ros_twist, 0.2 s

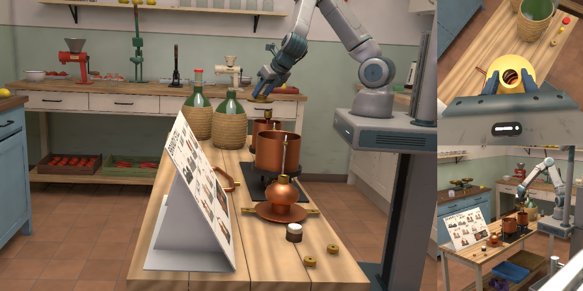R 483 75 1044, 42 -45 -79, -73 -68 0, 45. Base. Camera 544 1585 1231, 5 -97 -25, -100 -7 5

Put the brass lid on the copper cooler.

twist: {linear: {x: -0.112, y: 0.028, z: -0.049}, angular: {x: 0.01, y: -0.03, z: -0.37}}
gripper: {position: 0.035}
cmd_vel: {linear: {x: 0.000, y: 0.000}, angular: {z: 0.00}}
